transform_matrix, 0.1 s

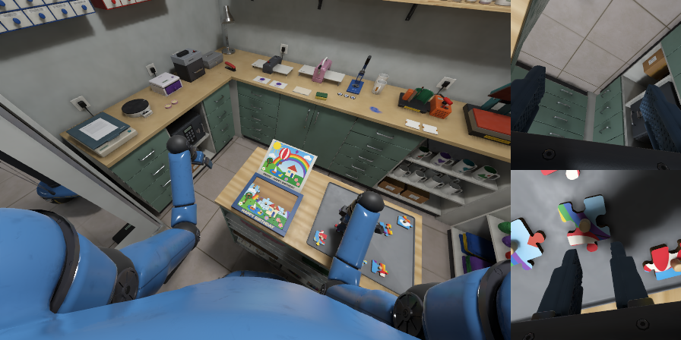R 397 -357 65, 1 1 -100, -85 52 0, 30. L 590 324 168, 35 -1 -94, 3 100 0, 94. Base. Camera 103 7 822, 59 6 -81, 9 -100 0
right matrix: -0.520 -0.854 0.006 0.397 -0.854 0.520 0.011 -0.357 -0.012 0.001 -1.000 0.065; gripper: 0.030
left matrix: -0.938 0.029 0.346 0.590 0.028 1.000 -0.008 0.324 -0.346 0.002 -0.938 0.168; gripper: 0.094
base: 0.000 0.000 0.000

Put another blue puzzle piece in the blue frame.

right matrix: -0.585 -0.811 -0.002 0.375 -0.811 0.585 0.001 -0.413 0.000 0.002 -1.000 0.060
left matrix: -0.938 0.029 0.346 0.590 0.028 1.000 -0.007 0.324 -0.346 0.003 -0.938 0.168
